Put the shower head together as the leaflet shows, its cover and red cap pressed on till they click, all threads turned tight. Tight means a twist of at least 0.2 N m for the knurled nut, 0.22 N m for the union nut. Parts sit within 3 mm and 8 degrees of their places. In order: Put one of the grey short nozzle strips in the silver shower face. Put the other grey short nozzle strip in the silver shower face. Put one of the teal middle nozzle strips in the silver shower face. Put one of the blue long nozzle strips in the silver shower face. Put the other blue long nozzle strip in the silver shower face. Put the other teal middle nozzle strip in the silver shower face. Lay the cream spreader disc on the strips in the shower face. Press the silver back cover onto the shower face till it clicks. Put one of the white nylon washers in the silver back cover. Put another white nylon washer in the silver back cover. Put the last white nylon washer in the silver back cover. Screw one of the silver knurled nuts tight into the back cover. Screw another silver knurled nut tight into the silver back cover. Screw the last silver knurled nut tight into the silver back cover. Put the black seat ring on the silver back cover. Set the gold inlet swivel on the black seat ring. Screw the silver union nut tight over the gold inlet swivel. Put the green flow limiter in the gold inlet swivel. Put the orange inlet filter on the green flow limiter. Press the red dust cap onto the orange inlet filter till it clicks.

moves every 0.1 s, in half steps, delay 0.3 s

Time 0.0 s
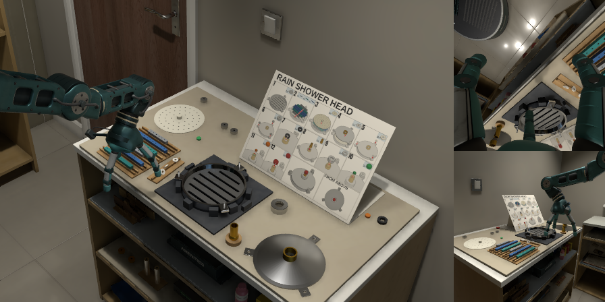C538 R436764564500600500553500585148t500416653i573542653m427542653e412681528

hold
R500500500500498500500
R498504504503494500500
R494512509507484500500
R491518512512472499500
R488522514513462498500
R482526513516452498500
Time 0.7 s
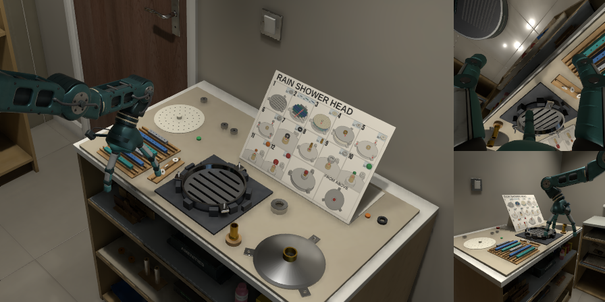C538 R435765565500600502548498588148t500416653i573542653m427542653e411682528

R476526511518444497500
R471526504515436496500
R469522498511430494500
R468518487508426494500
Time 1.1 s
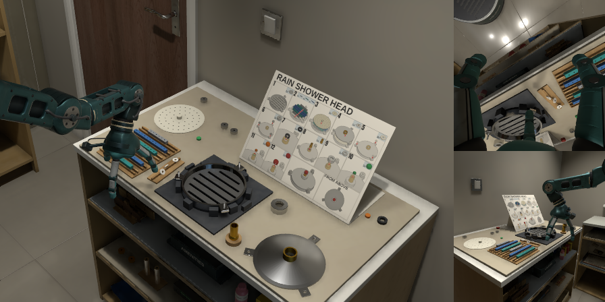C538 R431770569498599514515486598148t500416653i573542653m427542653e404692522

R466514475504426492500
R466508465498426491500
R472500459494430492500
R478496454492436489500
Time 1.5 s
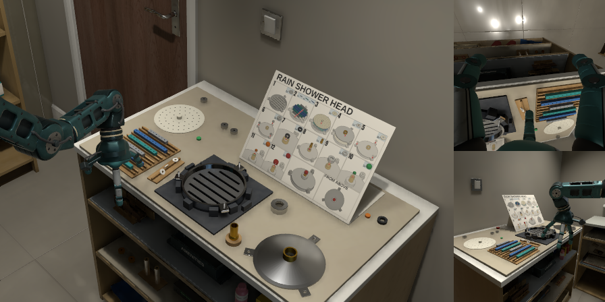C538 R424774566494598518461481590148t500416653i573542653m427542653e394703512

R484494452489442488500
R488490454487452490500
R493488460488460491500
R496490468491470492500
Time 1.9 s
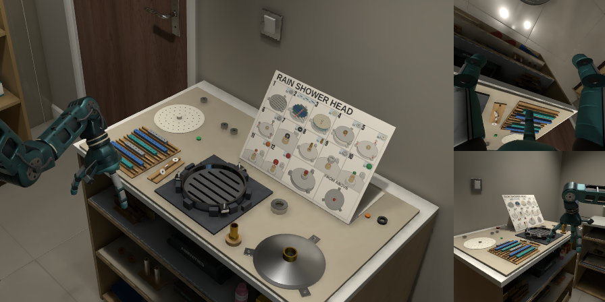C538 R419774556495600508421491561148t500416653i573542653m427542653e386711500

R497494480494482495500
R498496491496492498500
R500498497
R500500500500500500500
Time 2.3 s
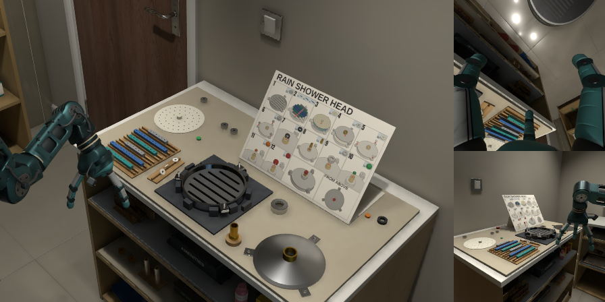C538 R418771549500600501409499541148t500416653i573542653m427542653e382715493

hold
R500500500
B502500501
B510500504
B522500508
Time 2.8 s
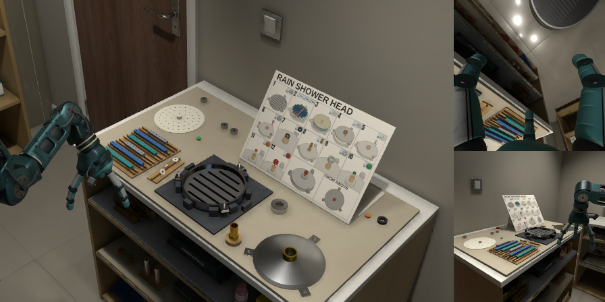C538 R418771548500600500408500540148t500416653i573542653m427542653e382715493

B534500512
B544501516
B553501520
B559501520
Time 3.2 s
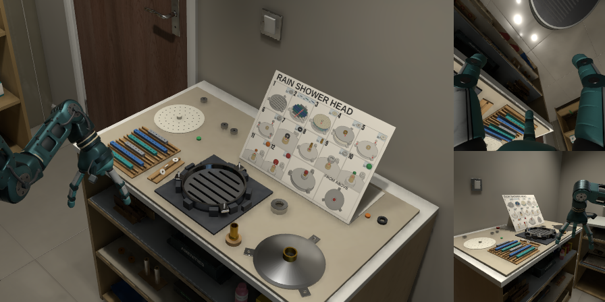C538 R420771554500600501408500539148t500416653i573542653m427542653e386715500

B562501521
B563501523
B562501522
B559501521
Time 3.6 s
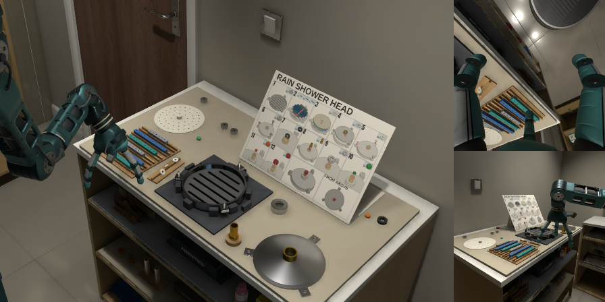C538 R426771578500600500406500533148t500416653i573542653m427542653e395715523

B553501519
B545501516
B536501513
B525501508
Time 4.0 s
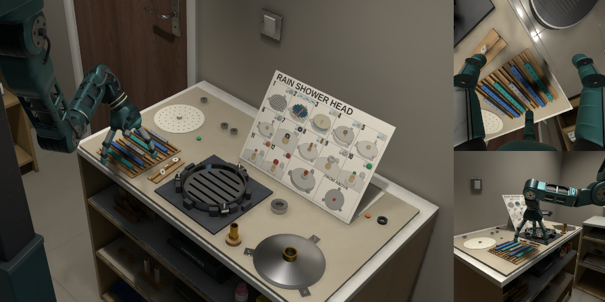C538 R432771608500600500404500526148t500416653i573542653m427542653e404715548

B512500503
hold
hold
hold
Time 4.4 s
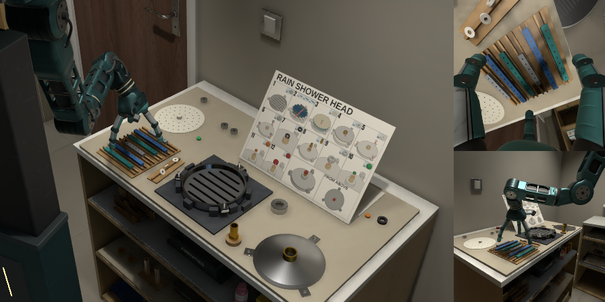C538 R433772620500600499403500524148t500416653i573542653m427542653e407715559

hold
hold
hold
hold
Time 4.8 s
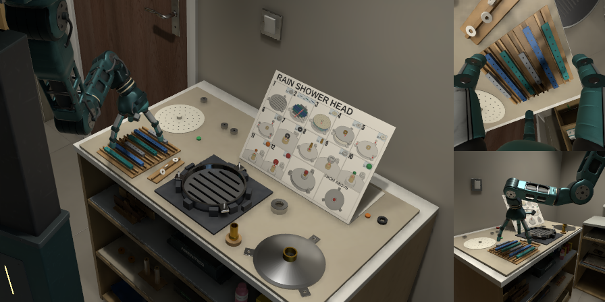C538 R433771619500600500403500524148t500416653i573542653m427542653e407715558

hold
hold
Rt500506500i495497500m505497500
Rt500512500i490494500m510494500
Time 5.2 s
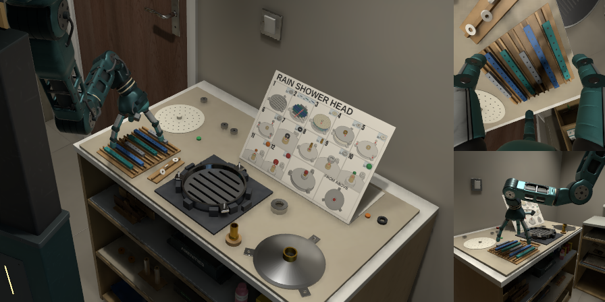C538 R433771620500600500403500524148t500416653i573542653m427542653e407715558

Rt500511500i490494500m510494500
Rt500509500i491495500m509495500
Rt500506500i491495500m509495500
Rt500505500i491495500m509495500
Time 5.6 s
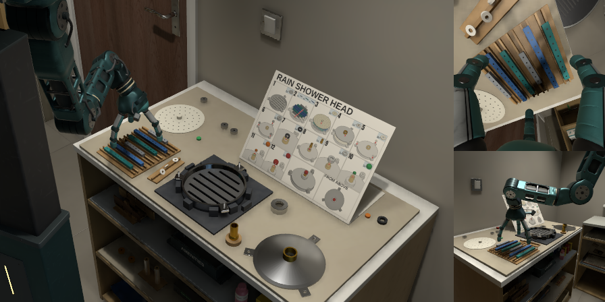C538 R433771620500600500403500524134t500425653i565538653m435538653e407715558

Rt500505500i491495500m509495500
Rt500507500i491495500m509495500
Rt500508500i490495500m510495500
Rt500508500i490494500m510494500
